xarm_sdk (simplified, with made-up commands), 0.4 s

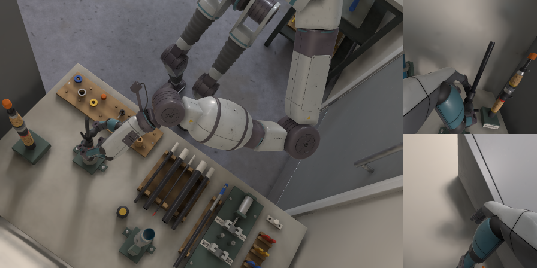R 582 -191 1483, 54 72 -43, 84 -48 26, 119, tips 21 -14 152, 30 130 154, 6 130 155. L 718 29 932, 33 -67 -67, -91 -41 -3, 5, tips 25 -40 131, 34 -74 136, 9 -56 78. Camera 930 294 1957, -41 -4 -91, -62 74 25
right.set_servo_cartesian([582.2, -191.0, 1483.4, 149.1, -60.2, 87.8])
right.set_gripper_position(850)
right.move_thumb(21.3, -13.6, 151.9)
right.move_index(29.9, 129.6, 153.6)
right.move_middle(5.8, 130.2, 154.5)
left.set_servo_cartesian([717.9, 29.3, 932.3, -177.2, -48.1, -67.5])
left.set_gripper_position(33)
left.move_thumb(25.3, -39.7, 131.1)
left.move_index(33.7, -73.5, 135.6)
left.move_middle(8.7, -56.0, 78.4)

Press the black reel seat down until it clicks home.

right.set_servo_cartesian([585.6, -190.8, 1482.9, 149.2, -60.2, 87.6])
right.move_thumb(21.2, -13.5, 151.9)
left.set_servo_cartesian([718.9, 29.6, 935.9, -177.4, -47.7, -67.2])
left.set_gripper_position(0)
left.move_thumb(26.9, -56.9, 124.7)
left.move_index(30.5, -57.3, 127.1)
left.move_middle(8.7, -56.0, 78.3)
